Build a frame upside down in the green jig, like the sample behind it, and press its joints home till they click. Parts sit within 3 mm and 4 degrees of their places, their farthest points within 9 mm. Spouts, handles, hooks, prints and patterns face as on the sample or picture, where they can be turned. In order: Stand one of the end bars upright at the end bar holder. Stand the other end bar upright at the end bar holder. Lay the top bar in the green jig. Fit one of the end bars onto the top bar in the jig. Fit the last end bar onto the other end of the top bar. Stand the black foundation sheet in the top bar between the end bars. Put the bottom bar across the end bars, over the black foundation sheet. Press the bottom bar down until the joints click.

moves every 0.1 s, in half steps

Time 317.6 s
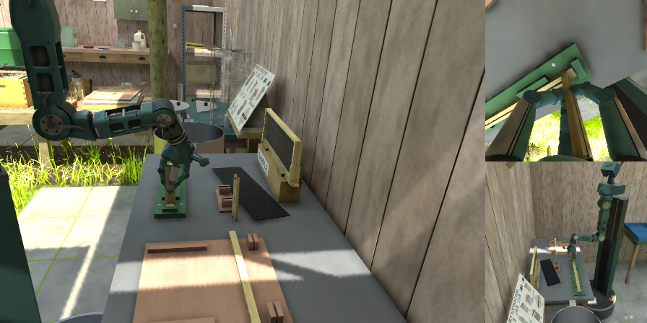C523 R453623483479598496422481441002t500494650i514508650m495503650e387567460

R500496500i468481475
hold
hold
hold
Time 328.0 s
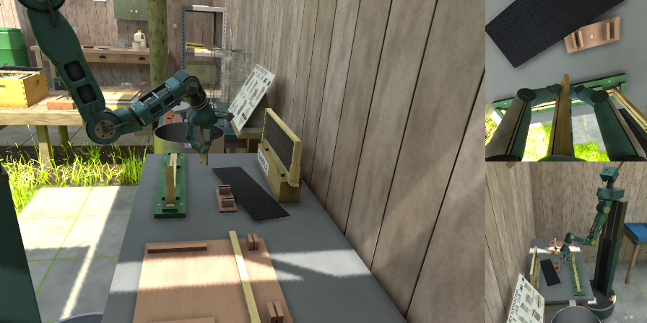C523 R472604522502600501444501417003t500485652i506503649m494504648e410573473

R447498593503468500500i484478482m509484491
R446502591503466500500i484478482m508484491
R446504591501466502500i485478483m508484491
R446508591500468500500i485478483m507484492
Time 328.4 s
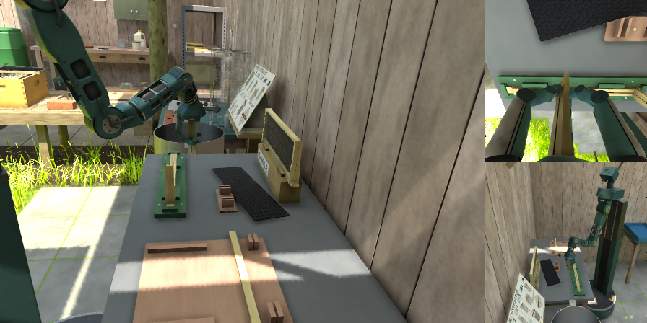C523 R461605539501600501464502407003t500485652i506503649m494504648e409572480

R447512593502468499500t501534476i485478483m507484492
R446518591503468500500i486477483m506484492
R446520591503466500500t501534475i486477483m506484492
R447524590500466500500i486477483m506484492
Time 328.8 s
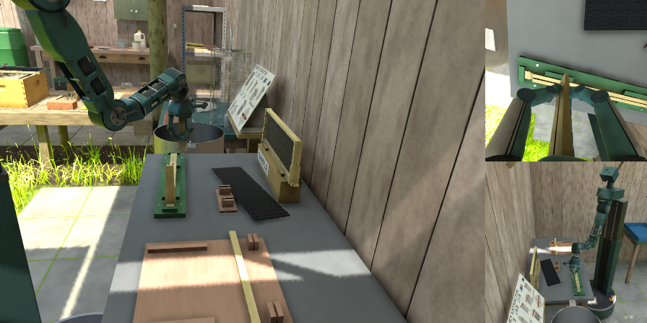C523 R448609562501600502491502400003t500485652i506503649m494504648e409569489

R449528586500468500500t501534475i486477484m505483493
R454532579503472500500t501534475i486477484m505483493
R461534566503476500500t501534475i486478484m504483493
R474532544503482500500t501534475i486478484m504483493
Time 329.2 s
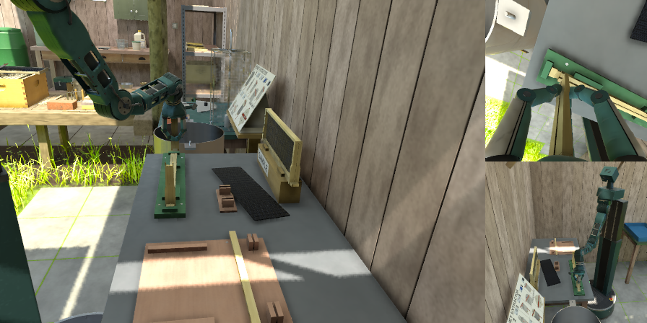C523 R439616578501600502512502401003t500485652i506503649m493504648e409564500

R485528526502490499500t501534475i486478484m504483493
R493522511i486478484m504483493
R498514504500498500500t501534474i486478484m504483493
R500506500t501534474i486478484m504483493
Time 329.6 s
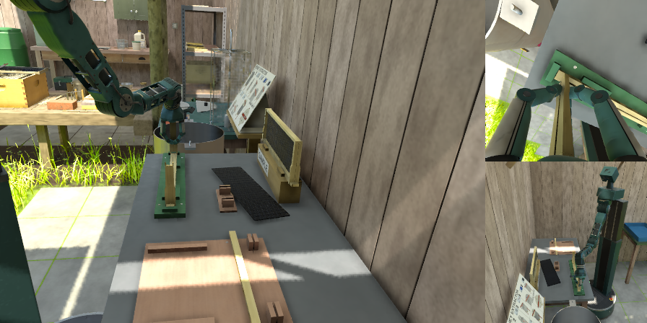C523 R437620580501600502515502401003t500485652i506503649m493504648e409563503

Ri486478484m504483493
Rt501534475i486478484m504483494
Rt501534475i486478484m504483494
Rt501534475i486478484m504483494
Rt501534475i486478484m504483493
Rt501534475i486478484m504483493
Rt501534475i486478484m504483493
Rt501534475i486478484m504483493
Rt501534475i486478484m504483493
Rt501534475i486478484m504483493
Rt501534475i486478484m504483493
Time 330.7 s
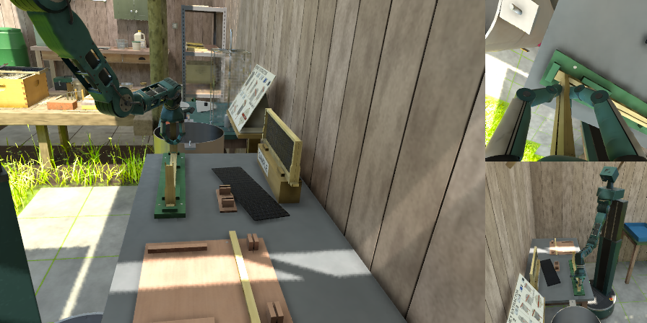C523 R437620580501600502515502401003t500485652i506503649m493504648e409563502

R502500499497502500500t501534475i486478484m504483493
R502502499494502499500t501534475i486478484m504483493
R501504502t501534475i486478484m504483493
R501508502497500500500t501534475i486478484m504483493
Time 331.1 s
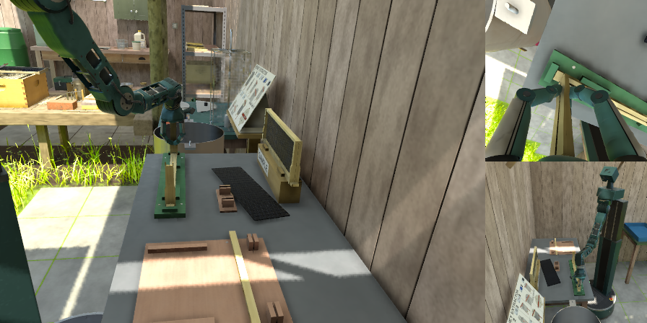C523 R438621580501600499514499401003t500485652i506503649m493504648e410562504

R500512500t501534475i486478484m504483493
R499518498t501534475i486478484m504483493
R500520500t501534475i486478484m504483493
R500522500t501534475i486478484m504483493
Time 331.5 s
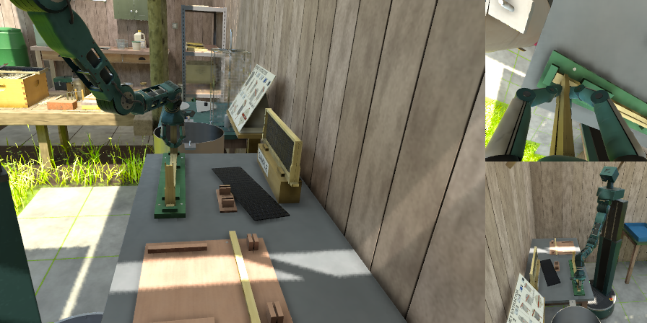C523 R438624580501600499514499401003t500485652i506503649m493504648e410561504

R500524497t501534475i486478484m504483493
R500528497t501534475i487478485m504483494
Rt500529483i474485477m524486480
R499516498
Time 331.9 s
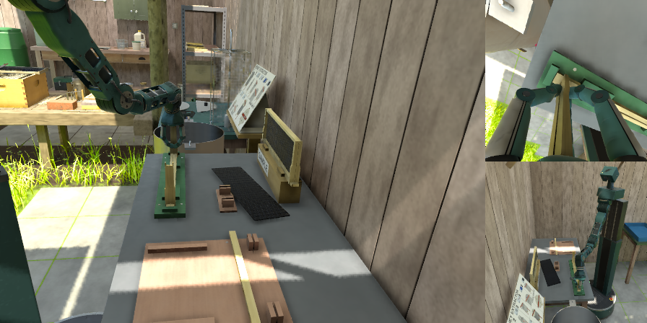C523 R438624580502600500514500401003t500484652i506503649m494504647e410561505

R500506497
R502498499
R502492499
R500490500
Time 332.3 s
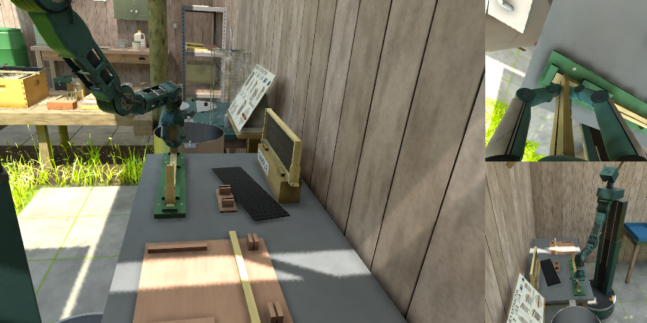C523 R438624580501600499514499401003t500484652i505503649m494503647e410562504

hold
hold
R500500500
hold
R500500500
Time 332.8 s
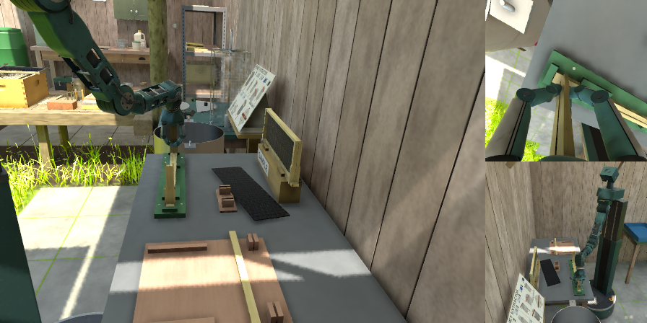C523 R438623580501600499514499401003t500484652i505503649m494503647e410562504

hold
hold
R500504500t500516492i486492490m512493491
R500506500t500501500i499500500m501500500
R500504500t500499500i501500500m499500500
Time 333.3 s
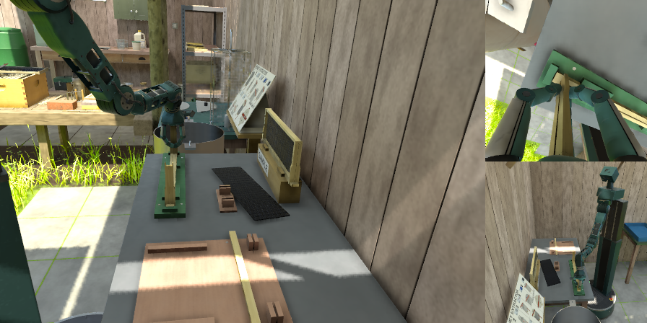C523 R438624580501600499514499401005t500483653i506504650m493504648e410562504

Rt500499500i501501500m499501500
Rt500499499i501501499m499501499
Rt500498499i502501499m498501499
Rt500492499i512507501m489506502
Rt500485500i521512503m480512504
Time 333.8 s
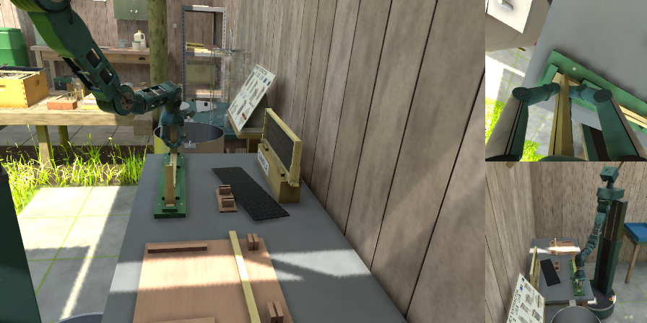C523 R438624580501600499514499401014t500479652i510506649m490506648e410562504

Rt500489500i518510503m483510504
Rt500495501i510506502m490506503
hold
Rt500496502i505503502m495503502
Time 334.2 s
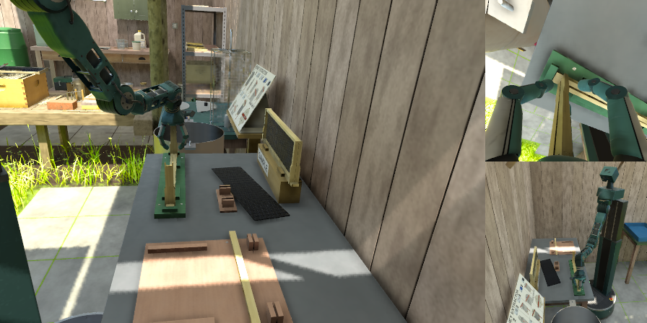C523 R438624580501600499514499401046t500468653i527516652m473516652e410562504

Rt500480504i518510504m482510504
Rt500463503i534519503m466519503
Rt500456499i539523499m462522499
Rt500470496i530517496m470517496
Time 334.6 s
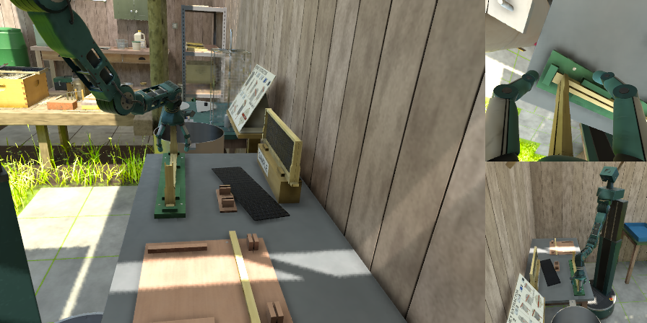C523 R438624580501600499514499401116t500433657i557533657m443533657e410562504

Rt500482496
Rt500492498
Rt500495499
hold
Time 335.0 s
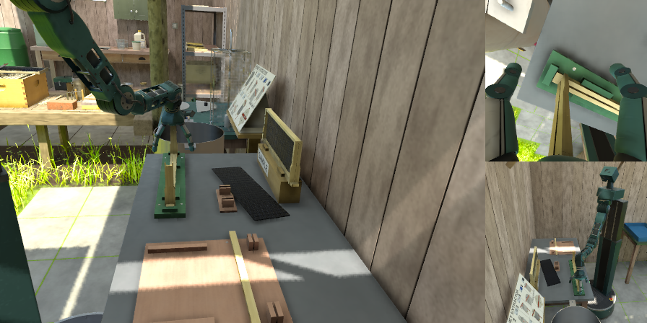C523 R438624580501600499514499401148t500414653i573542653m427542653e410562504

Rt500504500i499499500m501499500
R500492500t500510500i494496500m506497500
R500478500t500513500i490494500m510494500
R500454500t500511500i490494500m509495500
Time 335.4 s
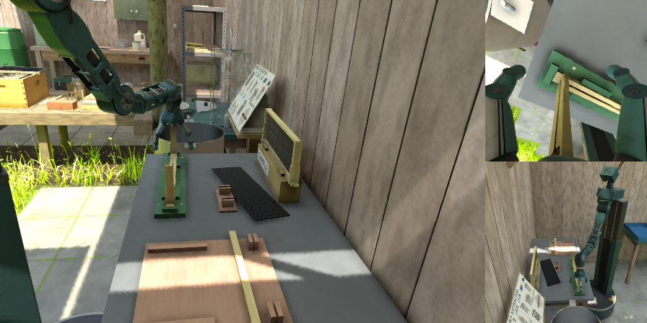C523 R438622580501600499514499401137t500423653i566538653m433538653e410562504

R500432500t500508499i491495499m509495499
R502416499t500505500i491495500m509495500
R505408496t500505500i490494500m509495500
R514424486502502499500t500506500i489494500m510494500
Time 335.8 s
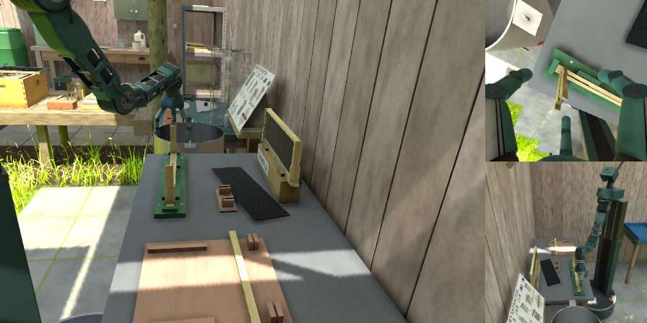C523 R438605580502600499514499401113t500432653i555532653m445532653e410561505

R528450474502504496500t500507500i490494500m509495500
R544486459502506496500t500508500i490494500m510494500
R558516447503508495500t500508500i490494499m510494500
R567536440505508491500t500508500i490494495m510494498
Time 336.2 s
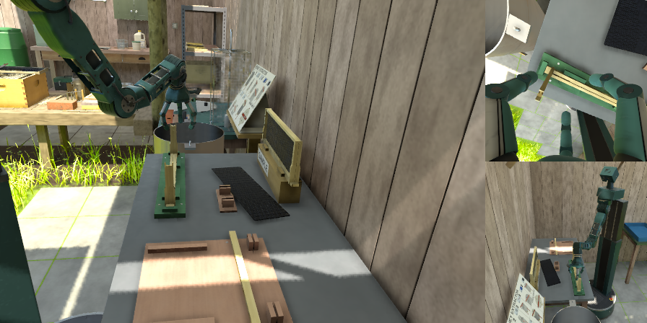C523 R447600571505600502510501400089t500442653i542525652m456525653e412563500

R570542437505508491500t500509500i490494490m510494492
R570544434505508491500t500509500i489494486m510494488
R572546433505510491500t500511497i490494489m511494486
R572546436507510489500t500512492i496498494m509495491
